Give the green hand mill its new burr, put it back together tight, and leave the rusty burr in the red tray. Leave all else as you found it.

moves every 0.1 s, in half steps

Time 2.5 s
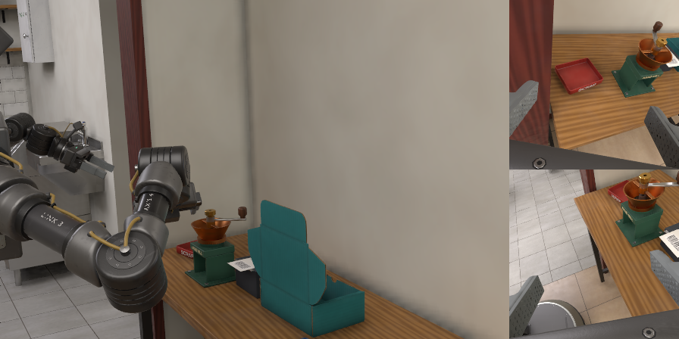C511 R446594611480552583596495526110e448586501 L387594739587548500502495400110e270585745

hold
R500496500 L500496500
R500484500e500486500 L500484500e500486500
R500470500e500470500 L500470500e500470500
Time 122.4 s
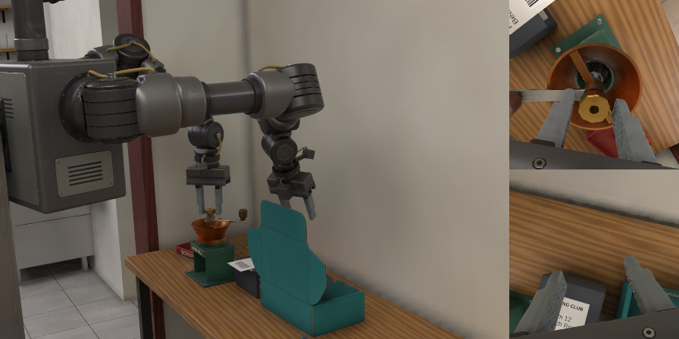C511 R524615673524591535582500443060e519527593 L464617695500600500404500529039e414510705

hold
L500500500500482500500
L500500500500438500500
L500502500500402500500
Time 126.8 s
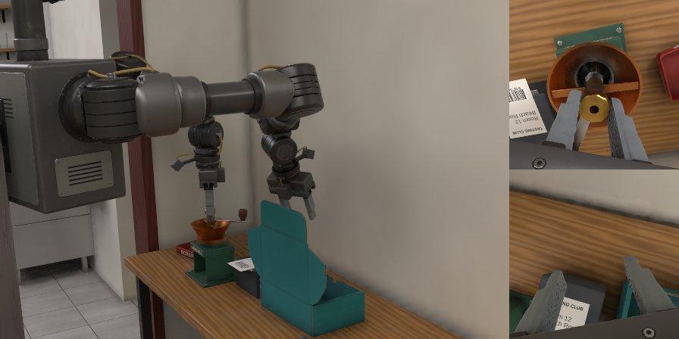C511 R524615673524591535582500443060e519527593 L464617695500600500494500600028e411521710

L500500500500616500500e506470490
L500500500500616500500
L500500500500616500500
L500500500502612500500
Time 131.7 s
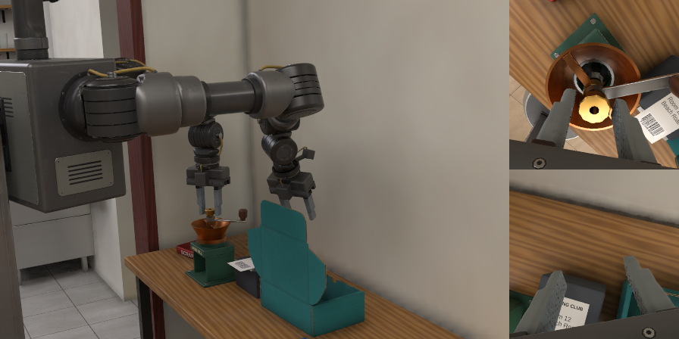C511 R524615673524591535582500443060e519527593 L464617695500600500595500467038e410524711

L500498500500386500500e500498500
L498500500500386500500e500498500
L500498500500384500500e502492498
L500500498500384500500e502500498
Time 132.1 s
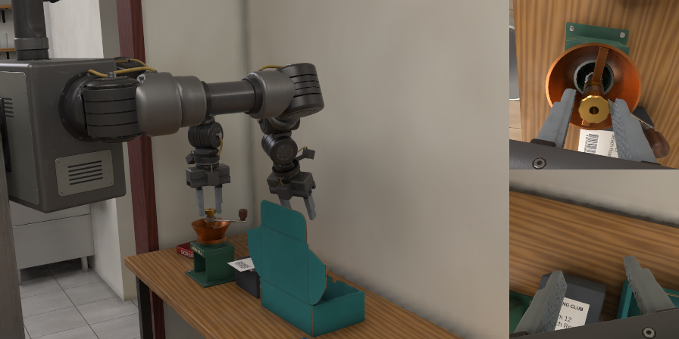C511 R525615673524591535582500443060e519527593 L464617695500600500588500548038e410524711

L500500500500384500500e500502500
L500502500498384500500e498506502
L500500500498386500500e498500500
L500498500500386500500e502492498
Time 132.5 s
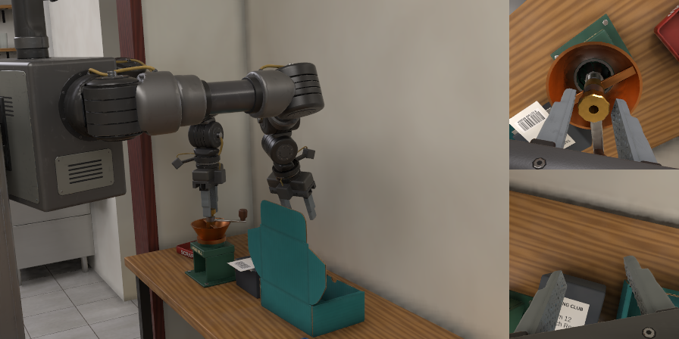C511 R525615673524591535582500443060e519527593 L464617695500600500522500598038e410524711

L498500498500388500500e500498498
L500498500500394500500
L498500500500412500500
L500498500500440500500
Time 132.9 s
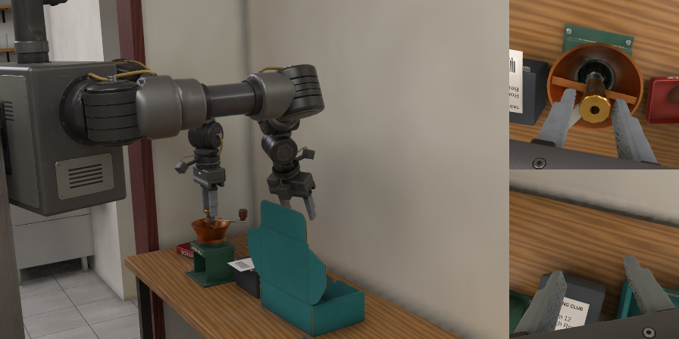C511 R525615673524591535582500443060e519527593 L464617694500600500450500587038e410525712

L500502500500470500500
hold
hold
L498500500500500500462
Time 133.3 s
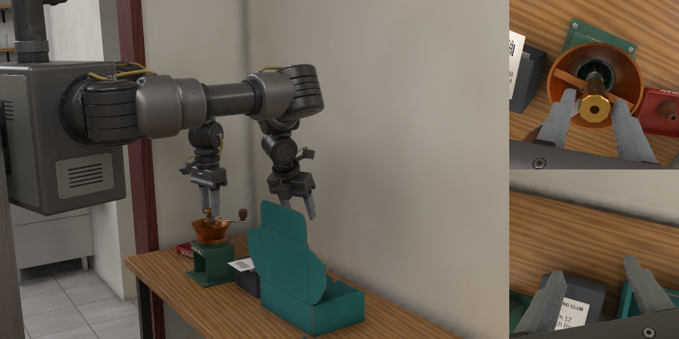C511 R524615673524591535582500443060e519527593 L464617695500600500439500579038e410527712

hold
hold
hold
hold
hold
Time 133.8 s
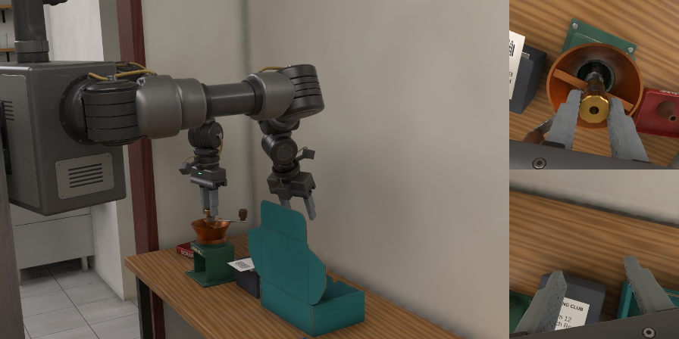C511 R525615673524591535582500443060e519527593 L464617695500600500439500579028e410527712

L500500500500518500500
L500500500500560500500e504482496
L500500500500598500500
L500500500500612500500
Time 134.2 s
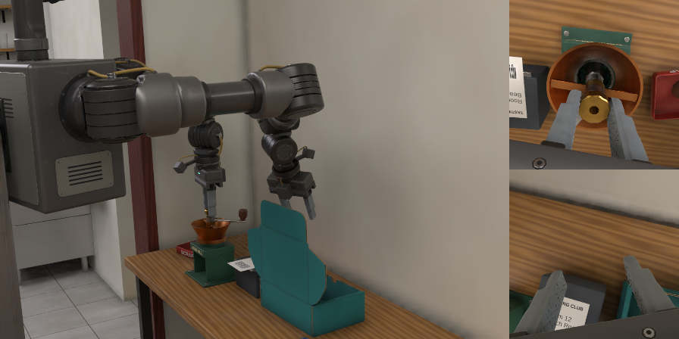C511 R524615673524591535582500443060e519527593 L464617695501600500464500593028e410524711

L500500500500614500500
L500500500500614500500e511470487
L500500500502614500500
L500500500502616500500
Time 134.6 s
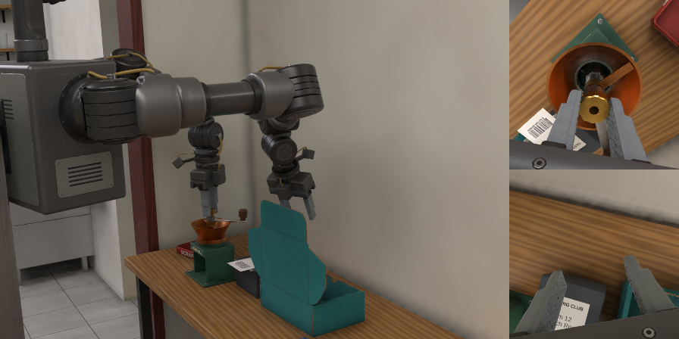C511 R524615673524591535582500443060e519527593 L464617695500600500554500584027e412518709

L500500500500614500500
L500500500500614500500e509468486
L500500500502614500500e506480490
L500500500502616500500
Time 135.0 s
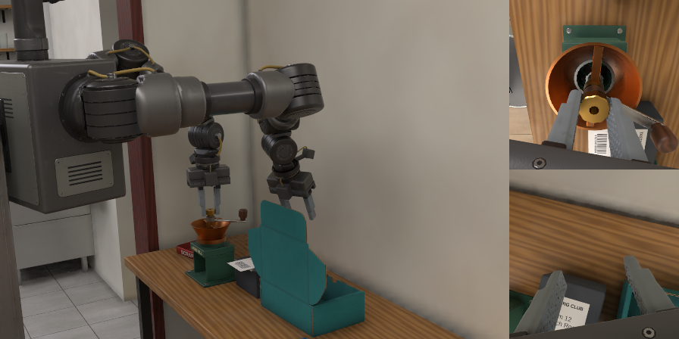C511 R524615673524591535582500443060e519527593 L464617695500600500599500517027e414513707

L500500500500616500500e500500500
L500500500500616500500e498500502
L500500500500616498500e498498502
L500500500500614498500e498500502
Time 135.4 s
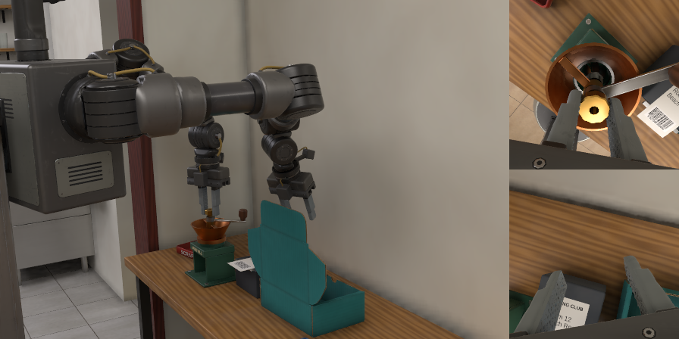C511 R524615673524591535582500443060e519527593 L464617695500600500579500438027e414513707

L500500500500616500500e500500500
L500500500500616500500e498500502
L500500500500616498500e498506504
L500500500500614500500e498500502
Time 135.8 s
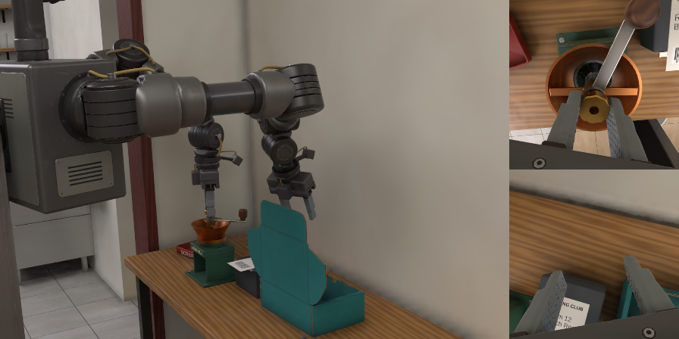C511 R524615673524591535582500443060e519527593 L464617695500600500507500400027e414513707

L500500500500616500500e498500502
L500500500500614500500e498500502
L500500500500616500500e500498500
L500500500500616500500e498500502
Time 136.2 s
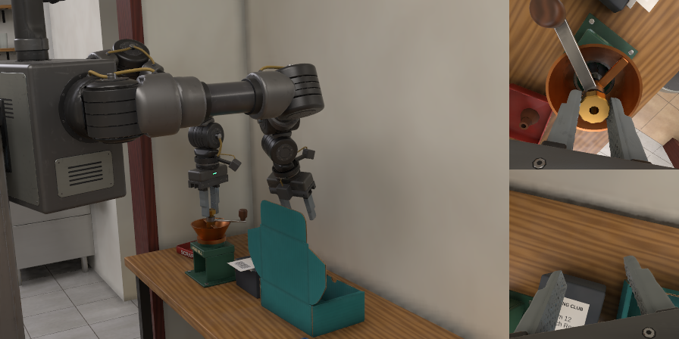C511 R525615673524591535582500443060e519527593 L464618695500600500430500429027e414513707

L500500500500614500500
L500500500500614500500e500500500
L500500500500606500500
L500500500500586500500
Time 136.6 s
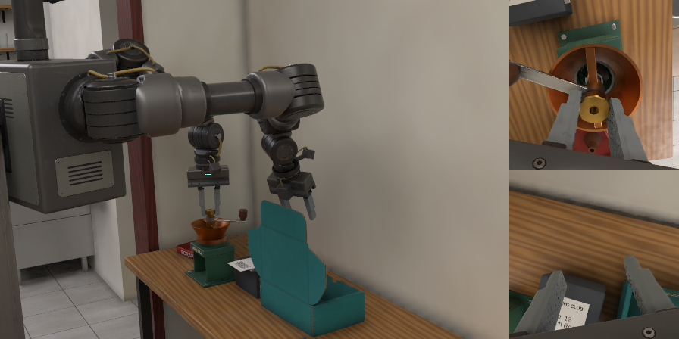C511 R524615673524591535582500443060e519527593 L464618695500600500400500501027e414513707

L500500500500560500500
L500500500500528500500
hold
hold
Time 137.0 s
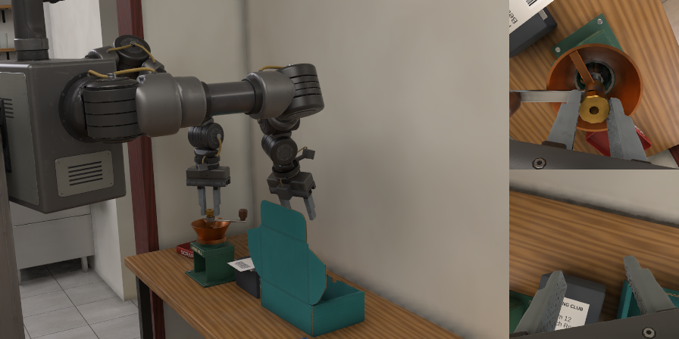C511 R524615673524591535582500443060e519527593 L464618695500600500404500528027e414511705

L500498500500500500511
hold
hold
hold
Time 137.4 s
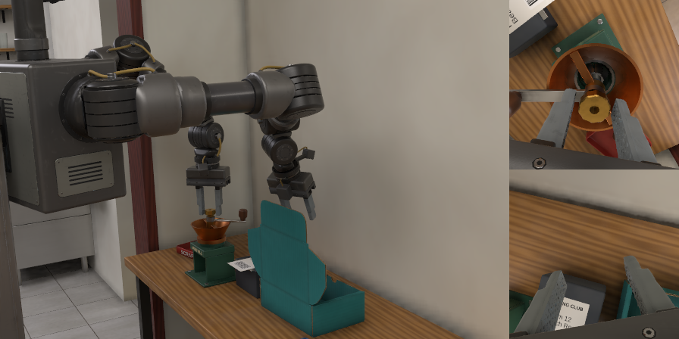C511 R525615673524591535582500443060e519527593 L464617695500600500404500529038e414511705

L500500500500498500500
L500500500500462500500
L500500500500418500500
L500502500500392500500
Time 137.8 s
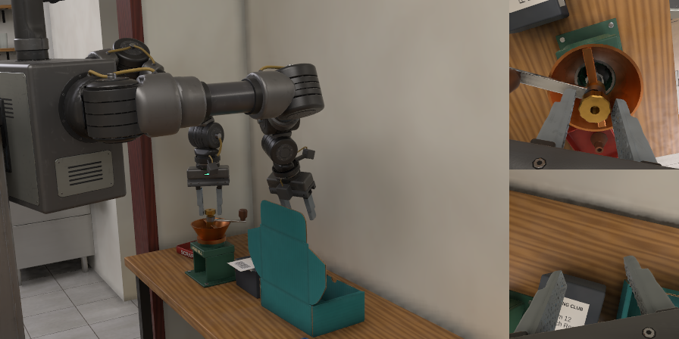C511 R525615673524591535582500443060e519527593 L464617695500600500400500491038e414513707

L498500500500386500500
L498500500500384500500
L500500500500386500500
L500500500500386500500
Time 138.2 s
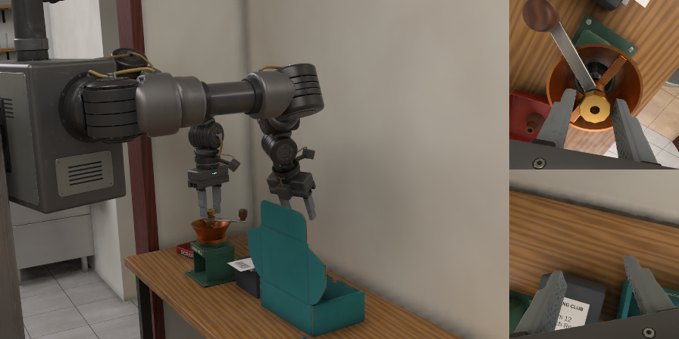C511 R524615673524591535582500443060e519527593 L464617695500600500440500420038e412519709

L500500498500384500500
L500500500500386500500
L500500500500386500500
L500500500500384500500e498506504
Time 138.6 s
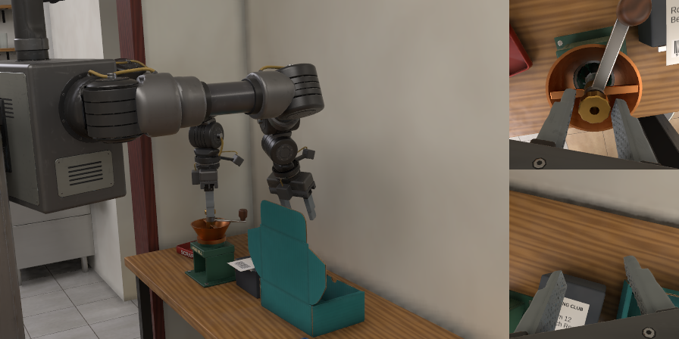C511 R525615673524591535582500443060e519527593 L464617695500600500509500400038e410525711

L500500498500384500500e500496502
L500498498500386500500e500494500
L500500498500384500500e500496502
L500500500500384500500e500498500
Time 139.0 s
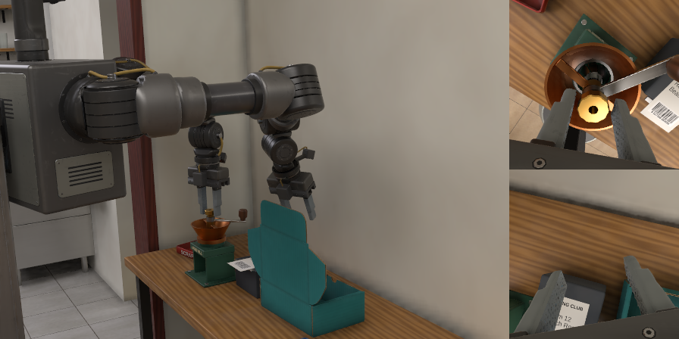C511 R525615673524591535582500443060e519527593 L464617694500600500586500449038e410524711

L500500500500384500500e502494496
L498500500500386500500
L500498500500386500500e500498500
L498500500500384502500
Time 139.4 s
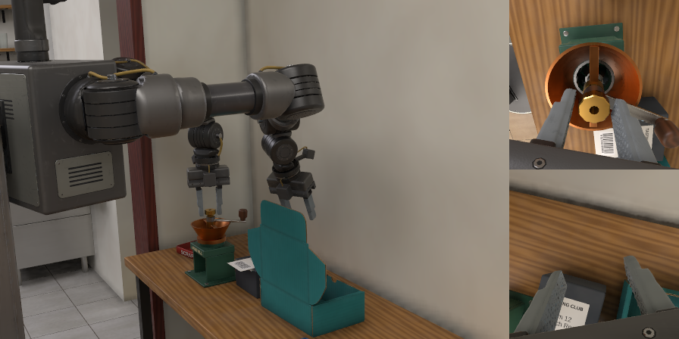C511 R525615673524591535582500443060e519527593 L464617695500600500596500529038e410524711

L500500500500384500500e502496498
L500502500500386500500
L500498500500384500500e500496500
L498502500498386500500e498500502
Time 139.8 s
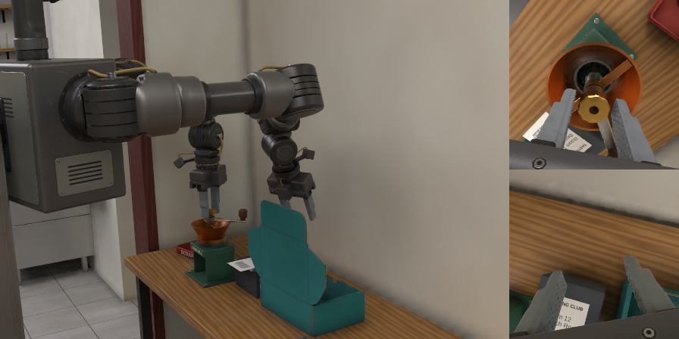C511 R524615673524591535582500443060e519527593 L464618695500600500543500590038e410525711

L500498500500386500500e500492502
L500498500500384500500
L498500498500386500500e500500502
L500500500500402500500
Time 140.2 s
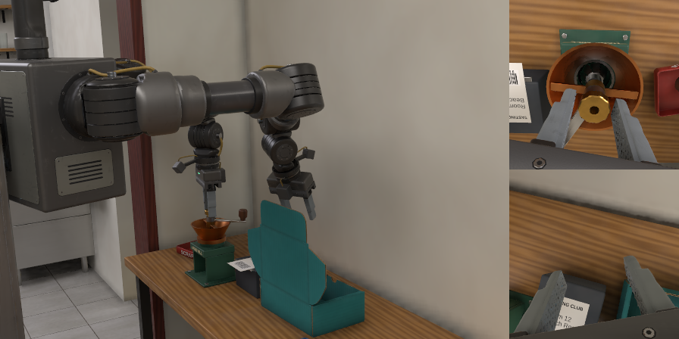C511 R525615673524591535582500443060e519527593 L464617695500600500463500593038e410525711

L500500500500426500500
L500502498498456500500
hold
L500500502500498500500
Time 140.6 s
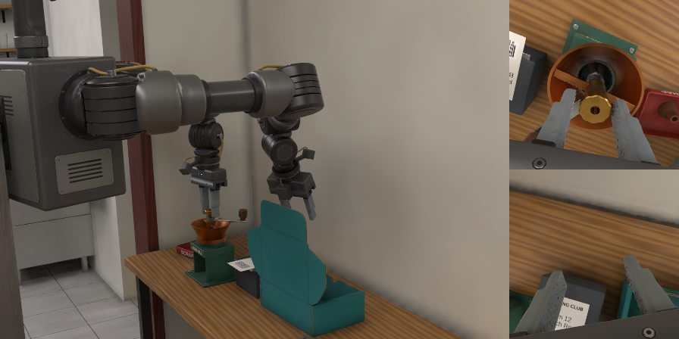C511 R524615673524591535582500443060e519527594 L464618694500600500439501580038e410526712

L498498500500500500462
L498498500
hold
hold
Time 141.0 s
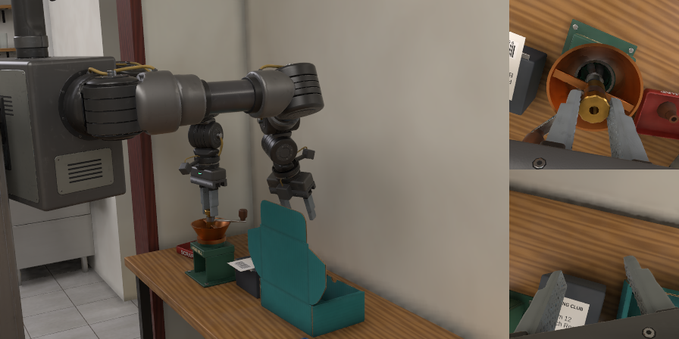C511 R524615673524591535582500443060e519527593 L464617694500600500439501579028e410526712

L500500500500504500500
L500500500500538500500e504482494
L500500500500582500500
L500500500502606500500
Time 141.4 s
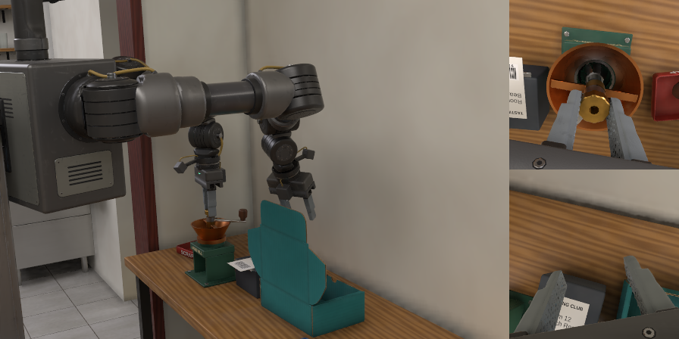C511 R524615673524591535582500443060e519527593 L464618695500600500474500597027e411524711

L500500500502614500500
L500500500500614500500e506472492
L500500500500614500500
L500500500500614498500
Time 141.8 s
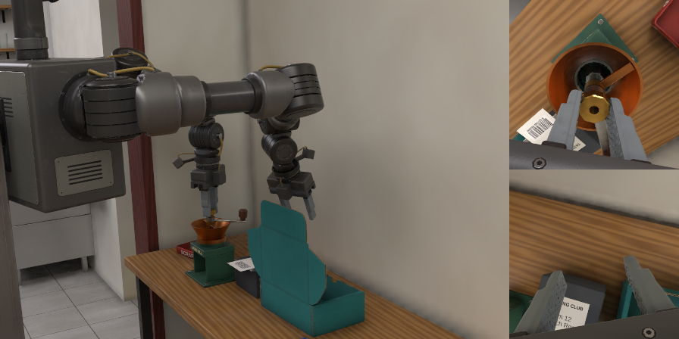C511 R524615673524591535582500443060e519527593 L464618694500600500554501584027e412518709

L500500500500616498500e509470486
L500500500500614498500
L500500500500614498500e504484492
L500500500500614498500e500498500
